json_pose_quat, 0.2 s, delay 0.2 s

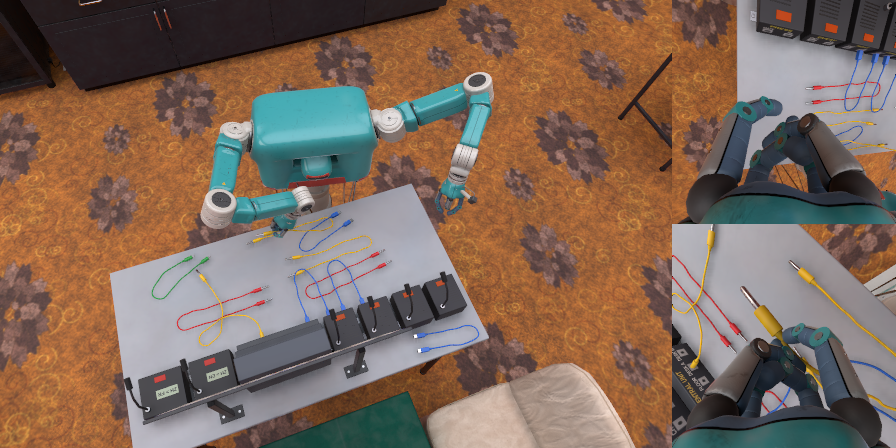R 288 -176 146, 7 -52 -85, -9 85 -52, 0, tips 0 17 96, 7 0 121, 0 -16 71, -8 0 121. L 361 415 293, 38 -17 -91, 82 -38 42, 0, tips 0 -17 96, 12 0 123, 0 16 71, -12 0 123. Base. Camera 1073 -75 1659, -46 7 -88, 13 99 1
{"right": {"position": [0.288, -0.176, 0.146], "rotation": [0.019, -0.053, 0.961, -0.272], "gripper": 0.000, "thumb": [0.000, 0.017, 0.096], "index": [0.007, 0.000, 0.121], "middle": [0.000, -0.016, 0.071], "ring": [-0.008, 0.000, 0.121]}, "left": {"position": [0.361, 0.415, 0.293], "rotation": [0.179, 0.823, 0.527, 0.117], "gripper": 0.000, "thumb": [0.000, -0.017, 0.096], "index": [0.012, 0.000, 0.123], "middle": [0.000, 0.016, 0.071], "ring": [-0.012, 0.000, 0.123]}, "base": [0.000, 0.000, 0.000]}

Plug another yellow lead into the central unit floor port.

{"right": {"position": [0.302, -0.153, 0.230], "rotation": [-0.079, 0.245, 0.919, -0.298], "thumb": [0.000, 0.023, 0.085], "index": [-0.002, 0.000, 0.115], "middle": [0.000, -0.017, 0.076], "ring": [0.002, 0.000, 0.115]}, "left": {"position": [0.361, 0.414, 0.293], "thumb": [0.000, -0.024, 0.084], "middle": [0.000, 0.017, 0.077]}}
